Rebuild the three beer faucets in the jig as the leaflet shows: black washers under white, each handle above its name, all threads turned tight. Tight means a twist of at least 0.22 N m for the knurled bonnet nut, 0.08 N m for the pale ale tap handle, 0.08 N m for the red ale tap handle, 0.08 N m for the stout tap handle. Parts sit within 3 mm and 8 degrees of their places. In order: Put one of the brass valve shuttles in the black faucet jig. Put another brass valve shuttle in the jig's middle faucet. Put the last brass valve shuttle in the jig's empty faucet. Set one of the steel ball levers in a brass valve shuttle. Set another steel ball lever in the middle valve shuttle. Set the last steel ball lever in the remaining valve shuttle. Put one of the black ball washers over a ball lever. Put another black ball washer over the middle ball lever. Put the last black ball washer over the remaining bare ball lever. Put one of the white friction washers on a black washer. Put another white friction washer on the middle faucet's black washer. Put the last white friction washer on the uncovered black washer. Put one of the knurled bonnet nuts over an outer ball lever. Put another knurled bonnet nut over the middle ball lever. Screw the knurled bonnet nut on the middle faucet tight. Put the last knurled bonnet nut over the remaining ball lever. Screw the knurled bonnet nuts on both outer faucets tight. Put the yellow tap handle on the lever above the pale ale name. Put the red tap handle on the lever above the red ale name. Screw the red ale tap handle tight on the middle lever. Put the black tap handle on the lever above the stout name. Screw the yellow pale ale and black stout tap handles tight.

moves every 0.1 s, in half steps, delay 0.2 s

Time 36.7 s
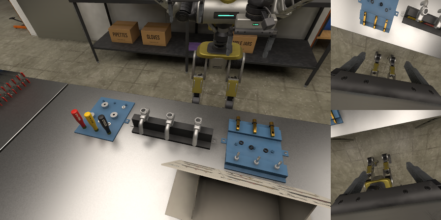C547 R516584451500600500403500523110e463546498 L564594392500600500403500523110e627551427

hold
R500496500 L500496500
R500484500e500484500 L500482500e500484500
R500468500e500466500 L500466500e500466500
R500454500e500456500 L500454500e500456500
R500446500e503454499 L500448500e497454501
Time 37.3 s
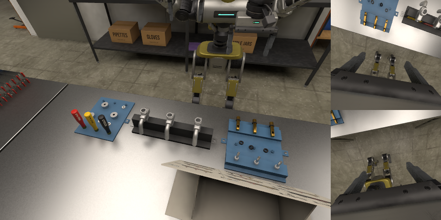C547 R516582451500600500403500523110e463545498 L564592392500600500403500523110e627550427

R500448500e503456499 L500450500e497454501
R500458500e500458500 L500458500e500458500
R500462500e500460500 L500462500e500460500
R500462500e500460500 L500460500e500460500
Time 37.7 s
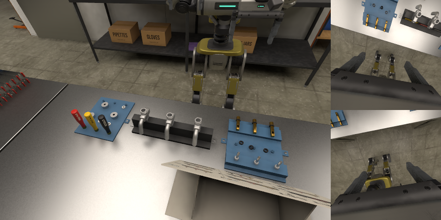C547 R516571451500600500403500523110e464535498 L564581392500600500403500523110e626540427

R500460500e500460500 L500460500e500460500
R500466500e498460499 L500466500e503462499
R500478500e497468501 L500478500e503468497
R500492500
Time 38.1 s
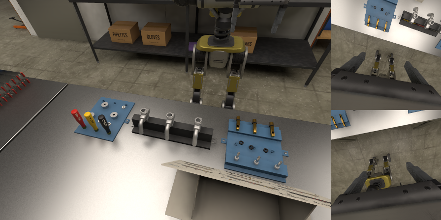C547 R516562451500600500403500523110e463526498 L564572393500600500403500523110e626531427

hold
hold
hold
hold
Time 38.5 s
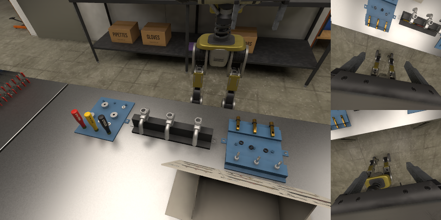C547 R516561451500600500403500524110e463522498 L564571392500600500403500523110e627527427

B500500498
B500500492
B500500481
B500500470
R497500501 L497500501 B500500459
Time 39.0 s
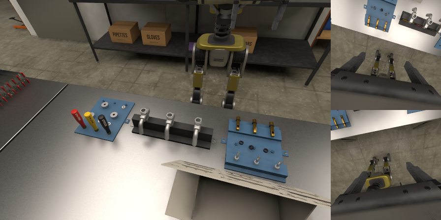C547 R515560452500600500403500524110e463522499 L564570393500600500403500524110e626527426

B500500449
B500500441
L498500499 B500500434
R499500502 B500500429
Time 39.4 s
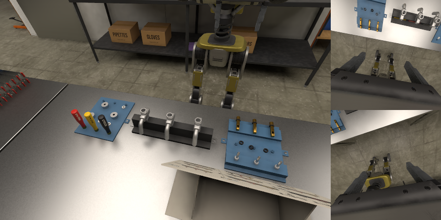C547 R508560459500600500407500536110e462522513 L549570395500600500407500535110e615527421

B500500425
L499500502 B500500422
B500500421
B500500422
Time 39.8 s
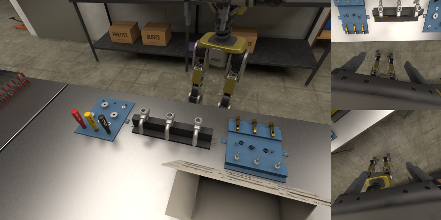C547 R498561475500600500416500555110e465522537 L524570403500600500416500554110e595527414

B500500425
B500500430
B500500436
B500500443
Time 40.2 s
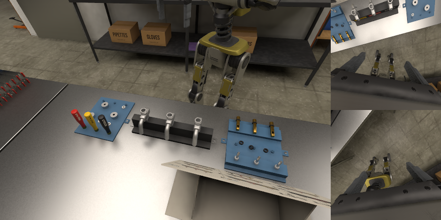C547 R491561494500600500431500573110e473522562 L500571418500600500431500573110e571527412

B500500451
B500500461
R501500498 L501500498 B500500472
B500500483
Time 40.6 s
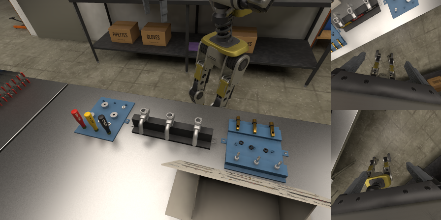C547 R489561509500600500445500584110e483522579 L484570433500600500445500584110e553527415

R501500496 L503500497
B504500507
B512500521
L497500497 B520501533
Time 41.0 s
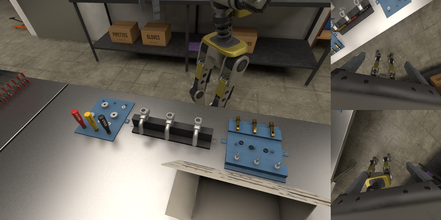C547 R489561514500600500450500587110e487522584 L480571438500600500450500587110e548527416

L495502494 B526501545
R497500497 L499502496 B532501555
B537502563
R499500497 L501500498 B541503569
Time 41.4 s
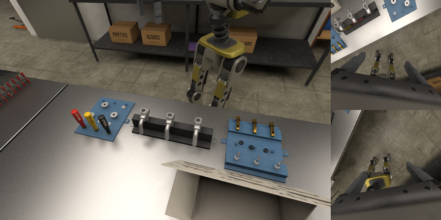C547 R485561504500600500444500583110e475522571 L481570428500600500444500583110e551527410

B543503574
B543503576
B542503574
R502500501 B540503570
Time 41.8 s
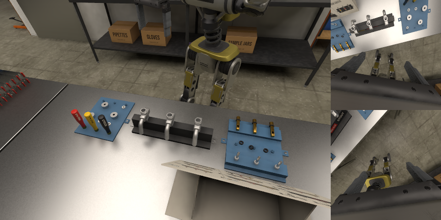C547 R473560473500600500427500568110e451522539 L487570397500600500427500568110e558527397

B537502565
B533502557
B527501547
B520501535
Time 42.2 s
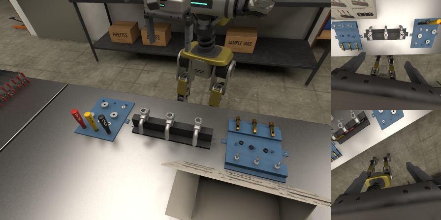C547 R470561441500600500414500551110e434522502 L500570371500600500414500551110e569527386

B513500523
L499498504 B506500510
R499500504 L497500503
hold
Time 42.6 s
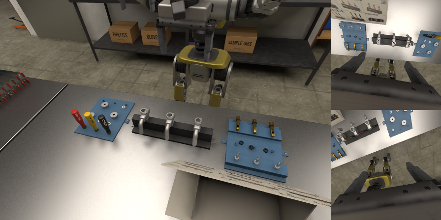C547 R471561425500600500409500541110e428522481 L508570358500600500409500541110e576527381

hold
L501500498
R500500500
hold
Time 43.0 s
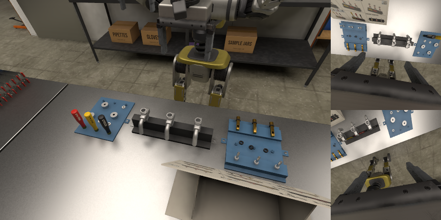C547 R471561425500600500409500541110e428522480 L508570358500600500409500540110e576527380

hold
hold
R486510491500504500500 L510514503497500501460
R467522484500510500500 L521530506497498501460
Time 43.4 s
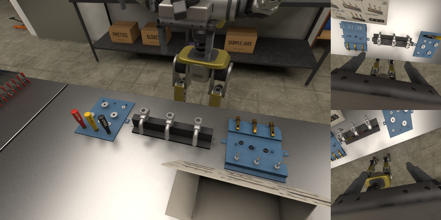C547 R471561425500600500409500541110e428522480 L508570358500600500409500540110e576527380

R446538473500516500500 L535548509495498503460
R431550464500522500500 L546564512493498502460
R422558461500526500500e477532499 L554574516491496503468
R420562461500528500500e481530500 L557578518491496503500
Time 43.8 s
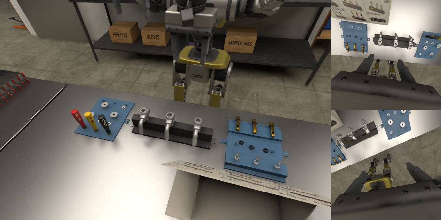C547 R464565421500600500412500547110e425525480 L512576359499600498408500540062e583528379

R422566461499530502500e483530495 L559578518492498504500
R424570462499532502500e484530491 L559578518492498504500
R428574463499534502500e485528489 L557578518491496503500e558520503
R431578466499532502500 L557578518491496501500e553520504
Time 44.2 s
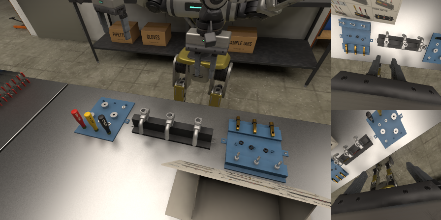C547 R447579413500600500423500564110e420532479 L525593363497599491407500538030e598533377

R437582468498518499500e480546483 L557578518491496501500
R444588470498506499500 L559578518491496503500
R455592478 L557578518491496503500
R467588484 L557578518492498504500e554558502
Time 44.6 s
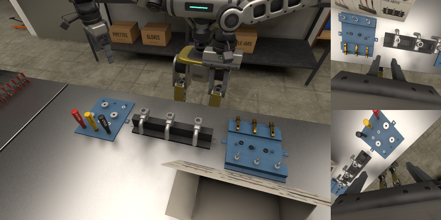C547 R433596406500600500438500578110e417540476 L537610367495598483406501535030e610538378

R482572490e491532489 L559578518492498504500e557576505
R493548496e492532493 L560578516491496503500e564590511
R498524499e494520498 L560578516491496503500e562588523
Re498506499 L558578516491496503500e559578533
